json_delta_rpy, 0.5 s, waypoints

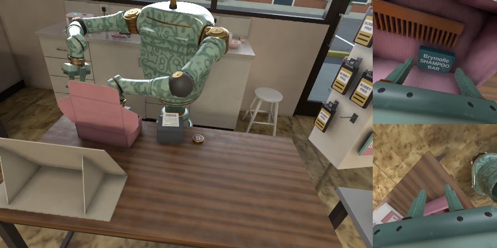R 438 -280 150, 20 -1 -98, -98 0 -20, 40. L 468 11 47, 22 8 -97, -36 93 0, 91. Base. Camera 1002 687 686, -71 -42 -57, -56 83 8

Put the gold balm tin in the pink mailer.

{"right": {"position": {"x": -0.4, "y": -0.4, "z": -0.8}}, "left": {"position": {"x": -30.6, "y": 27.6, "z": 70.0}, "rotation": {"roll": -0.1, "pitch": -0.2, "yaw": -0.6}}, "base": {"forward": 0.0, "left": 0.3, "turn_left": 0.0}}
